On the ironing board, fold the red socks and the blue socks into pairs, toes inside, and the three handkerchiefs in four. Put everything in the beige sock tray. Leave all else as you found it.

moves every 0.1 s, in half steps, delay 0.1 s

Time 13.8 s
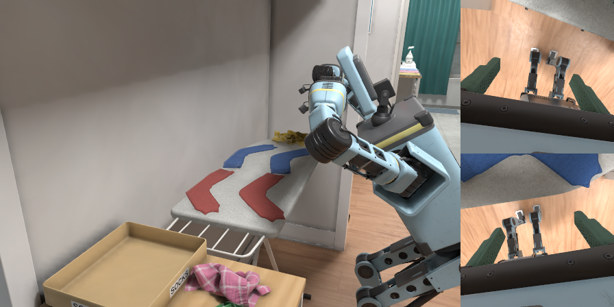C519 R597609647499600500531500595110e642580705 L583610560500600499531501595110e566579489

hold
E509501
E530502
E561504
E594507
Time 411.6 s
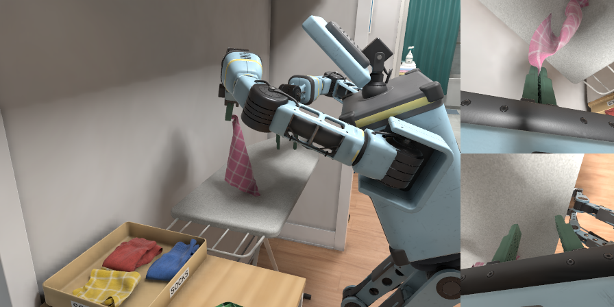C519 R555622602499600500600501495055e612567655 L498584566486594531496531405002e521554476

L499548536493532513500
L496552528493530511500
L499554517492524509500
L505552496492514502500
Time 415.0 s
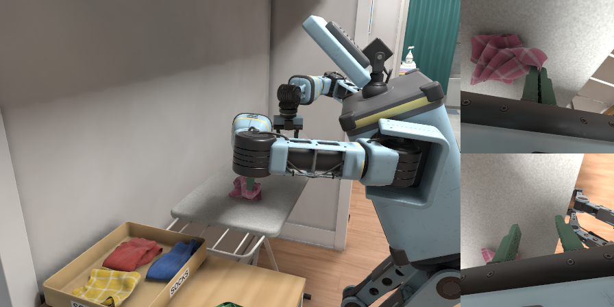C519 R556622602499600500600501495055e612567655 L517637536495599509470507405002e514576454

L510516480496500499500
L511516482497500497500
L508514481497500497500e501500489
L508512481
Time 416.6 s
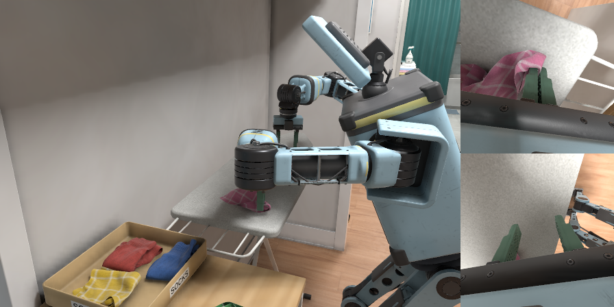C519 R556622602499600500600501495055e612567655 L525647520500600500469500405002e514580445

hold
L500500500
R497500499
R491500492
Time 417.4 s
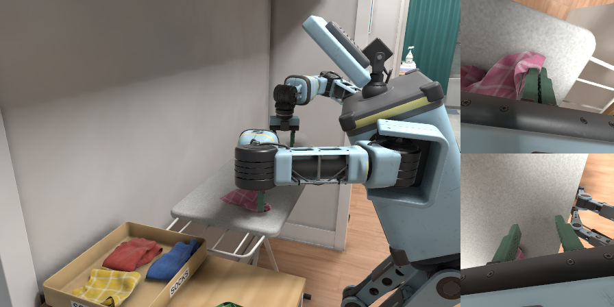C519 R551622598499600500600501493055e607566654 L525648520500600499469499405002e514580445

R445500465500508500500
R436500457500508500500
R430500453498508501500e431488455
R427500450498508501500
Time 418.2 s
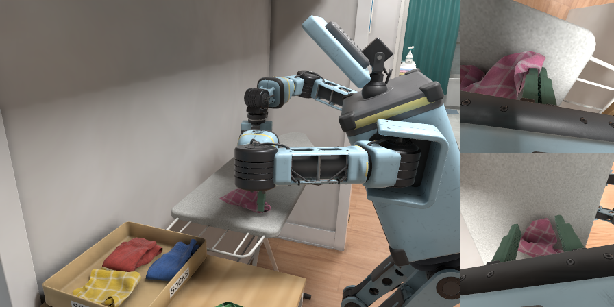C519 R523622580500600500598500481055e579563636 L525648520500600499469499405002e514580445

R461500475500504500500
R471500480
R478500484499502503500
R487500492
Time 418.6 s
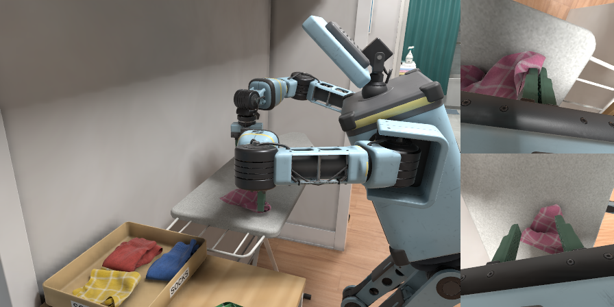C519 R515622574501600500598500479055e572564627 L525648520500600499469499405002e514580445

R497500499500502500500
R501500502
hold
L500500500500498500500
R500500500500498500500 L500500500500496500500
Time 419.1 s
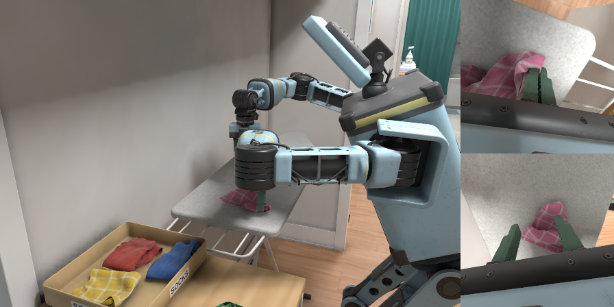C519 R514622574500600500597500477055e571564626 L525648520500600499469499405002e514580445

R498500501 L500500500500492500500
R498500501500496500500 L500500500500490500500
L499500498500490500500
R498500501500496500500 L499500498500490500500
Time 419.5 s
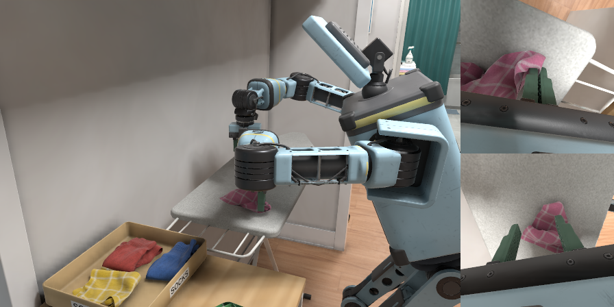C519 R513622574500600500598500479055e571564626 L525648520500600500474500403002e514580445

L500500500500490500500
R498500501500498500500 L500500500500488500500
R498500501500496500500 L500500500500486500500
R498500501500494500500 L502500499500486500500
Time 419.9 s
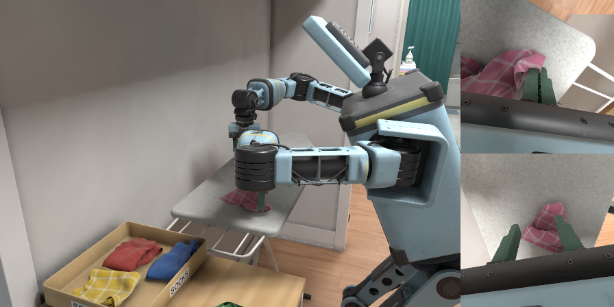C519 R513622574500600500598500481055e570564626 L525647520500600500483500402002e514581445

R497500499 L501500497500486500500
R497500499500496500500 L499500498500484500500e500494500
R498500501500494500500 L500500500500482500500
R496500501501494502500 L500498500500482500500
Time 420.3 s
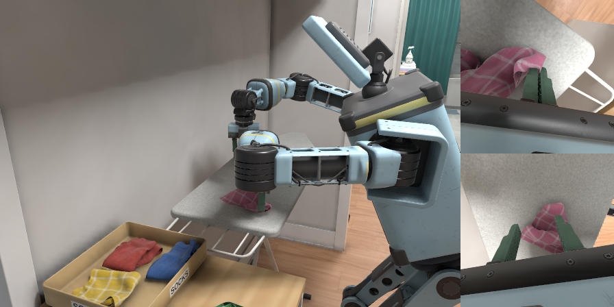C519 R513622574500600500599500485055e570565626 L525648520500600500494500400002e514580444

R496500501501494502500e499492496 L500498500500480500500
R497500499500494500500 L501500497500478500500
R496500499500494500500 L501500497500476500500
R496500499500492500500 L500498500502476499500
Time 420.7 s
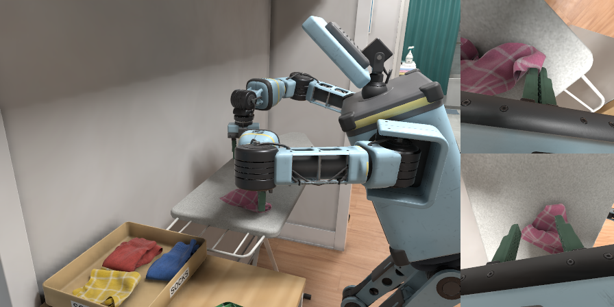C519 R512622574500600500599500489055e570564625 L525647519500600500510500400002e514580444

R496500501500492500500 L500498500502474499500
R496500499500492500500 L501500497500472500500
R496500499500492500500 L501500497500472500500
R496500499500490500500 L501500497499470498500
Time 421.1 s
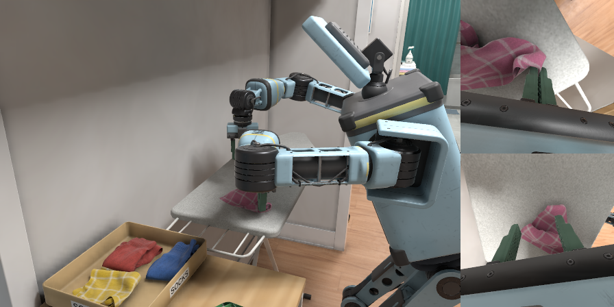C519 R511622574500600500600500495055e569564625 L526647519500600500529500404002e514580444

R494502500500490500500 L501500497499468498500e501494502
R494502500500490500500 L501500497500468500500
R494500500500490500500 L502500499500468500500
R494500500500488500500 L502500499500466500500
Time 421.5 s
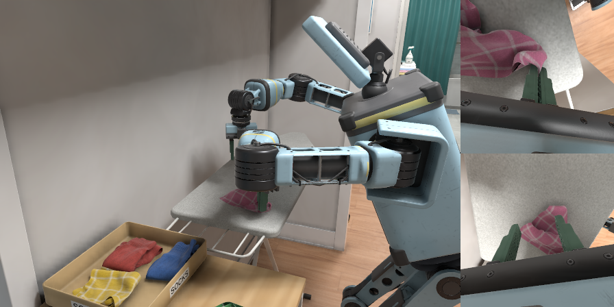C519 R510622574500600500600500503055e569565624 L526647519500600500551500414002e515580443

R493500498500488500500 L501498497500464500500
R491502499500488500500 L501498497500464500500
R491502499500486500500 L503500497500464500500
R491504497500486500500 L503500497500464500500
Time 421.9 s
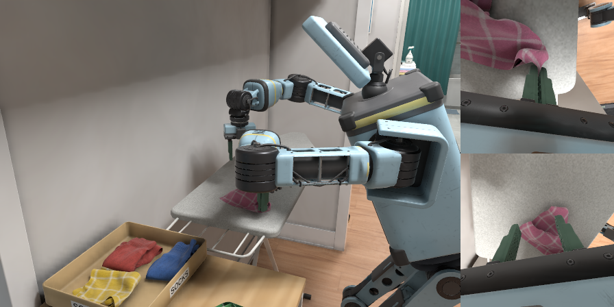C519 R508622574500600500599500511055e568565623 L526647518500600500570500428002e515580443

R491504497500488500500 L503498497500466500500
R495502497500492500500 L502500499500478500500
hold
L500500500
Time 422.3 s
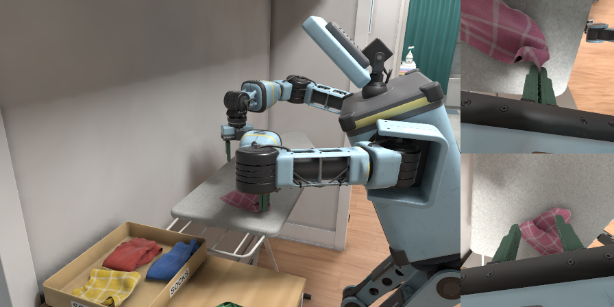C519 R506623573500600500598500521055e567566622 L527647518500600500586500450002e515581442

hold
L500500500500498500500
R496502499498494501500 L501500497499486498500e501494496
R492502496498490501500 L501498497501472497500
R492504494500488500500 L501498497502464499500
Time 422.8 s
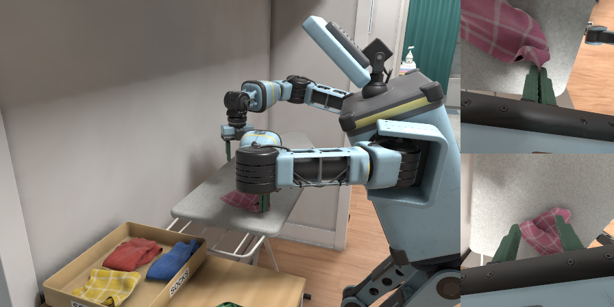C519 R506623573500600500597500523055e567566621 L527647518500600500589500454002e515580442

R491506492500486500500 L505500496500464500500
R491504492500486500500 L503500497500464500500
R492504494500488500500 L501500497499464498500
R494506494500488500500 L503500497499466498500
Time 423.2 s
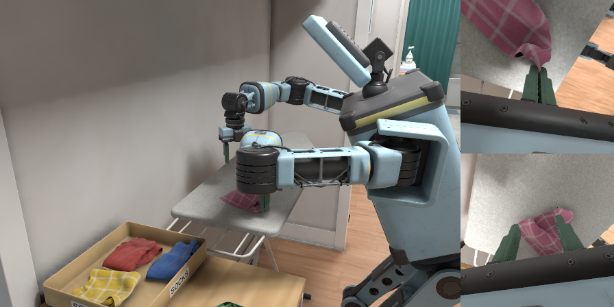C519 R504624572500600500594500533055e565567619 L528646517500600501598500480002e515581441

R495506491500488500500 L503500497500466500500e500494500
R494504489501486502500 L503500497500466500500
R494504489501486502500 L503500497500468500500
R493506490500488500500 L503500497500470500500
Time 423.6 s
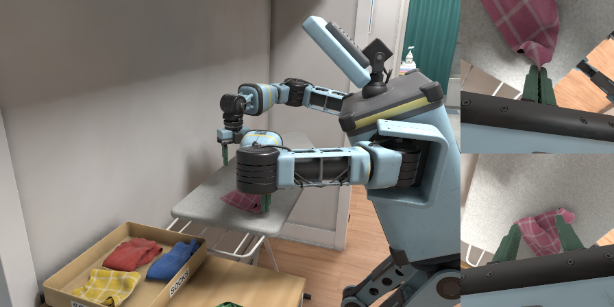C519 R503625570500600500591500542055e564569618 L528646516501600500600499506002e515580441

R493510490500490500500 L501500497500472500500
R494508487498490501500 L501500497500472500500
R496506487498490501500 L503500497500474500500
R496508487500490500500 L503500497500476500500
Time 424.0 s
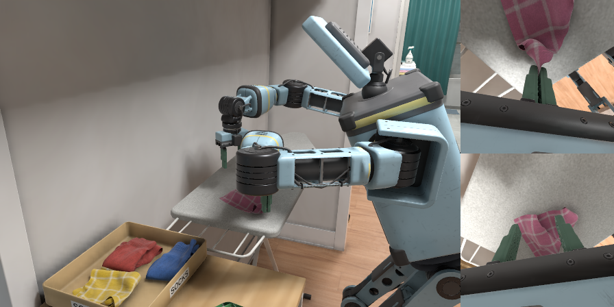C519 R501627567500600500587501550055e562570615 L529646516500600500596500528002e515581440

R494508487500490500500 L501500497499476498500
R494508489500490500500 L501502497499478498500
R494506489500492500500 L502502499500480500500
R496506489500494500500 L502500499500480500500
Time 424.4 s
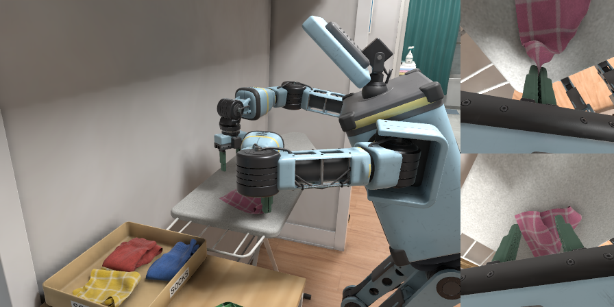C519 R500628564500600500583501556055e561571613 L529647515501600500589499545002e515582440

R496506489500494500500 L502500499500482500500e500492500
R496506489500492500500 L501500497500484500500
R495506491500492500500 L501500497500484500500
R496506493500494500500 L501500497500486500500
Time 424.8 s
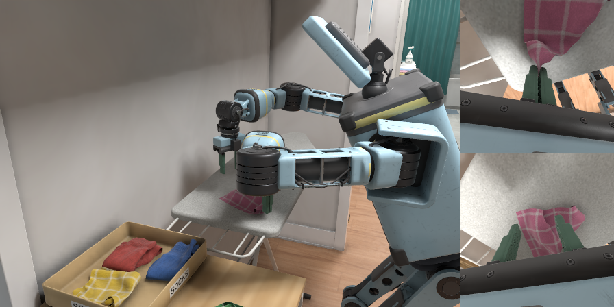C519 R499629562500600500580500560055e560572611 L529647515501600500583499556002e515581440

R498506492500496500500 L501500497500488500500
R497504490500496500500 L501500497500488500500
R498504492500496500500 L502502499500488500500
R498504492500496500500 L502502499500488500500
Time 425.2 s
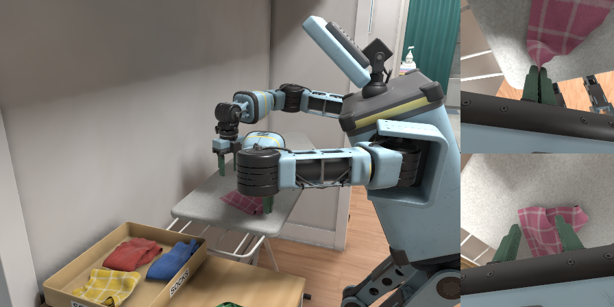C519 R498631560500600500577500564055e559573609 L530647514500600500576500565002e515581439

R498504494500496500500 L502500499500490500500
R498504494500496500500 L499500498500490500500
R498504494500496500500 L499500498500490500500
hold
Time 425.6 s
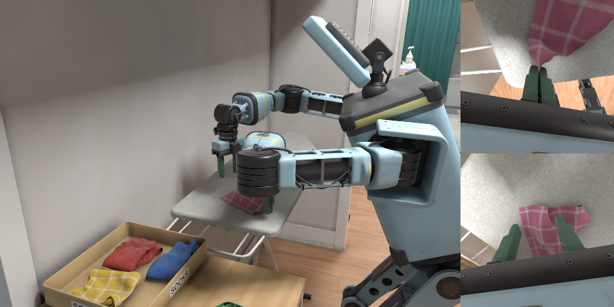C519 R498631559500600500575500566055e558573608 L530647514500600500570500571002e515581439

R499500498
hold
R500500500
hold
R496506495
R491514490502500499496
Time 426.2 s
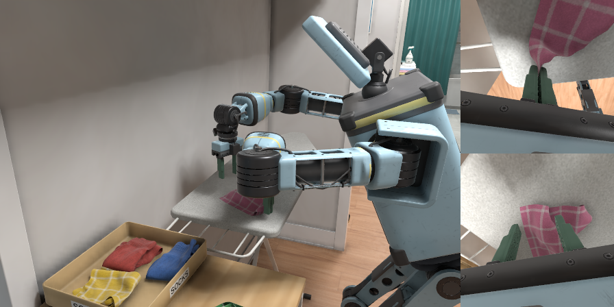C519 R498632558500600500574500567055e558573607 L530647514500600500568500573002e515581439

R487524485
R486532481501502497497
R489542485503502497500
R491548490503502497500
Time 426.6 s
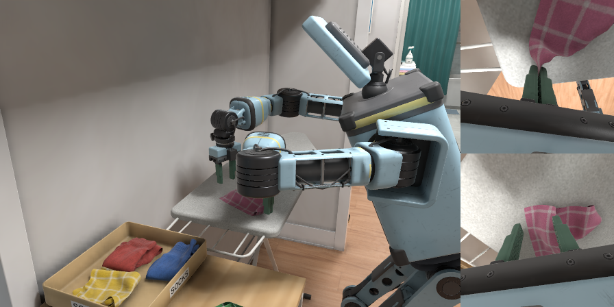C519 R495637555501600501575499566047e556576602 L530647514500600500568500573002e515581439

R494544495
R499540498
R500532500
R500522500
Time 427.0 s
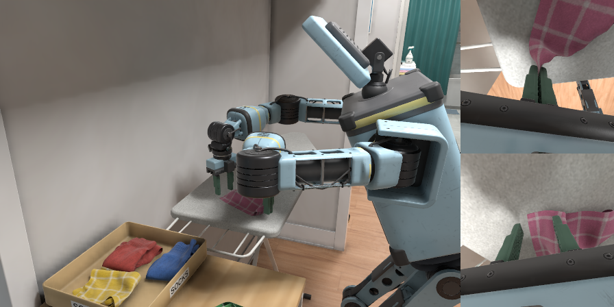C519 R494646554503600502575497566047e554582598 L530647514500600500568500573002e515581439

R500510500
R500504500
hold
hold
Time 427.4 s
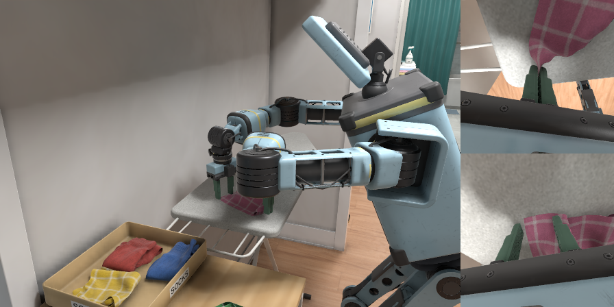C519 R494649554502600502575497566047e554584598 L530647514500600500568500573002e515581439

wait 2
R500502500
R500504500
R500506500
R500506500
R500506500
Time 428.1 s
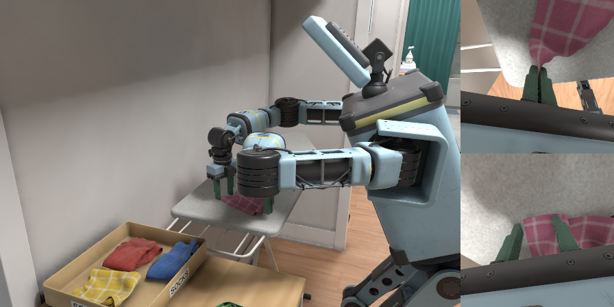C519 R494650554502600502575497566047e554584598 L530647514500600500568500573002e515581439

R500506500
R500506500
R500506500
hold
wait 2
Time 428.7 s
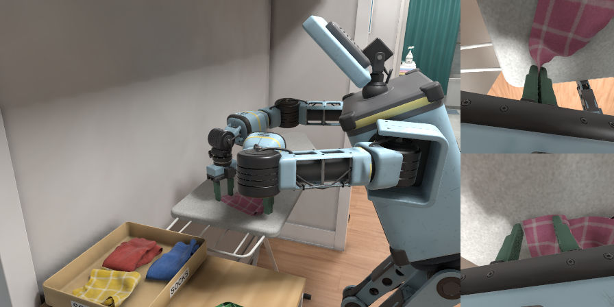C519 R494651554502600502575497566047e554585598 L530647514500600500568500573002e515581439

R500506500
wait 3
R501506502502500499500
hold
R501506502503500497500
hold
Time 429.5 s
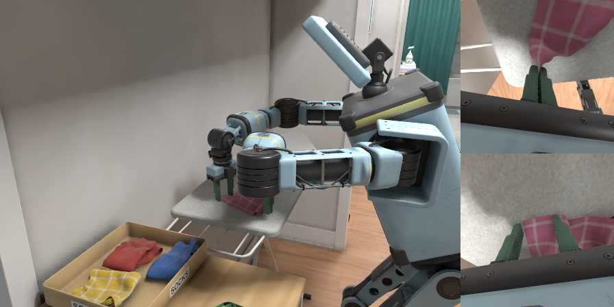C519 R494651554503600503575496566047e554585597 L530647514500600500568500573002e515581439

hold
hold
R503506501500500500495
R503506503
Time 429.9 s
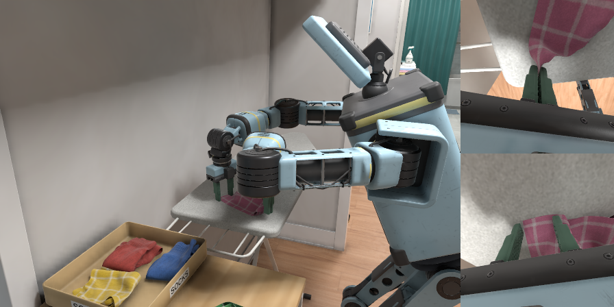C519 R494651554504600504575495566047e554585596 L530647514500600500568500573002e515581439

R506506506501500497493
R507506508
R506506506501500497494
R508506506
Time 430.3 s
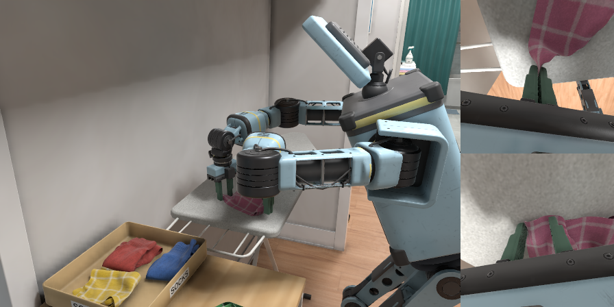C519 R495651554504600504575495566031e554584597 L530647514500600500568500573002e515581439

R508506506501500497494
R508506506
R506506506501502497494
R506506506
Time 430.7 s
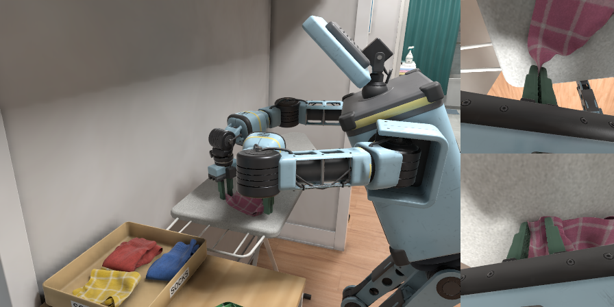C519 R496651555505600505575493566020e555584598 L530647514500600500568500573002e515581439

R504506507503500497494
R506506506
R506506505503500497495
R506506506503500497500
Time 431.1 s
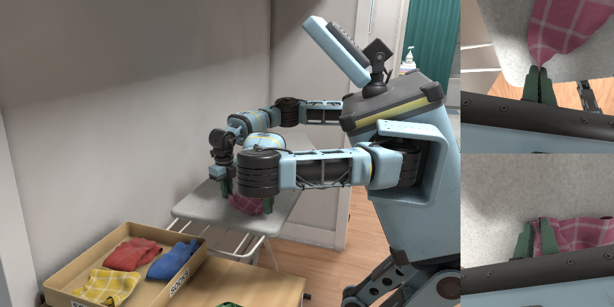C519 R497651556506600506575491565011e555584599 L530647514500600500568500573002e515581439

R506506506501500497495
R506506506501500497495
R506506506502500499495
hold
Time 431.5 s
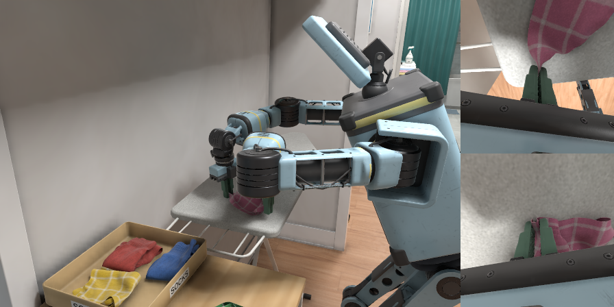C519 R498651557508599507575490565010e555584599 L530647514500600500568500573002e515581439

hold
hold
R501498502498500501500 L500494500
R501488502497502503500 L500488500500502500500
R501478502495502506500 L500486500500504500500
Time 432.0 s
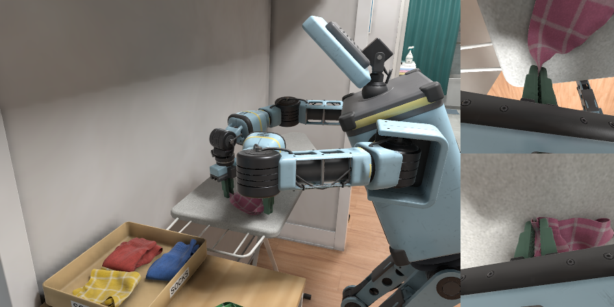C519 R498651557507599507575490566010e555584600 L530646514500600500568500573002e515581439

R500474500494502506500 L500484500500504500500
R501470502492502507500 L500480500500504500500
R501466502492502507500 L499478498500506500500
R504462505495508504500 L497472499500510500500
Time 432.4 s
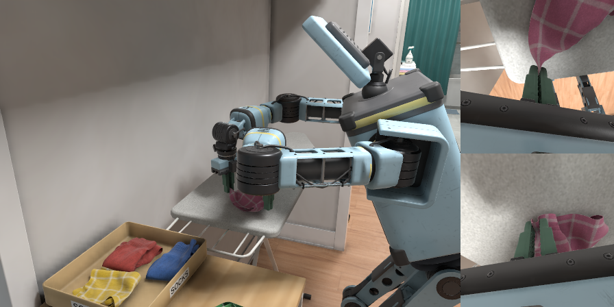C519 R498646557503600502576497565010e556581605 L530643514500600500571500571002e516579439

R506460506498512501500 L497468499498514501500
R509452510500516500500 L494462500498518501500
R514448512502518499500 L492456501500522500500
R518442517502520499500 L490448501500524500500e504468492
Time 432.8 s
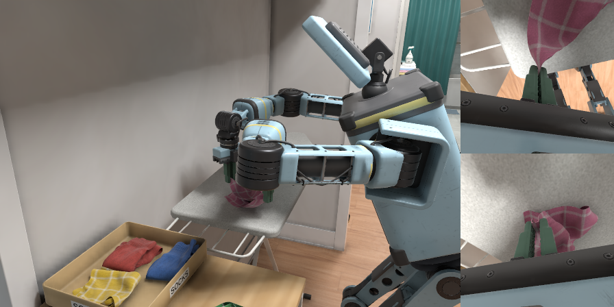C519 R500636559501600500582500558010e558576609 L529635514500600500578500563002e516576438

R523440520500522500500 L487442500500524500500
R528436523500524500500 L485438500500526500500
R531436524499524498500 L485438500500528500500
R533434523499526498500 L488436502500532500500
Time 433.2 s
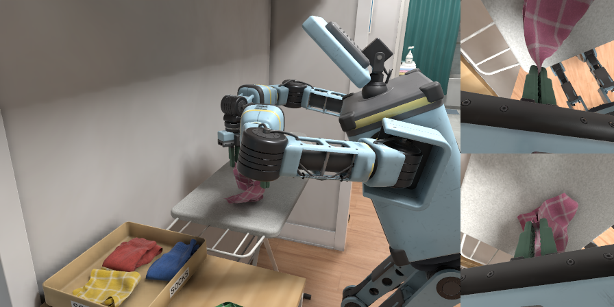C519 R505623563500600500590500543010e562568615 L526623514500600500588500547002e517569437

R536436522502530499500e528458529 L489438504498534501500
R543438522502532499500e532456528 L492438507498534501500e501482508
R548438520500534500500 L492440509500534500500e505472509
R554444518501534497500e535468531 L494444508500534500500
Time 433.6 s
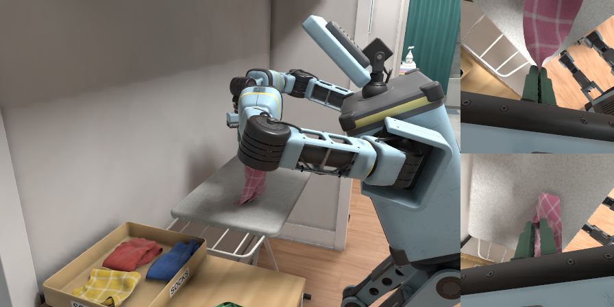C519 R513608568500600500598500522010e569559622 L524609515500600500597500523002e518564439

R554440517502532499500e536468528 L493442511501534502500
R555458514501530497500 L497456509498532501500
R551452509500528500500 L499454509500530500500
R548460506499526498500 L501460508500528500500
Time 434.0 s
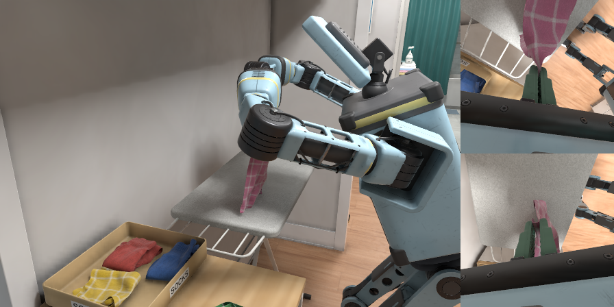C519 R525596572500600500600500496010e577552628 L523596517500600500600500498002e518559442

R543466503499524498500 L501466508500526500500e508472506
R540470500500522500500 L502470508500522500500e512464505
R537474499500520500500 L502474508500518500500e509472510
R534478500499516498500 L502480508500516500500
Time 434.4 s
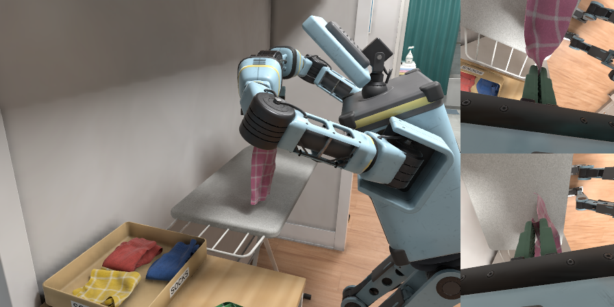C519 R534589572500600500598500479010e583547632 L523589518500600500598500480002e520553444

R529480499499514498500 L502482508500516500500
R525484498502512499500 L502484506501514502500e504488507
R522486497502510499500 L504486505500510500500e507482502
R522488497500510500500 L503488503500508500500e508482504
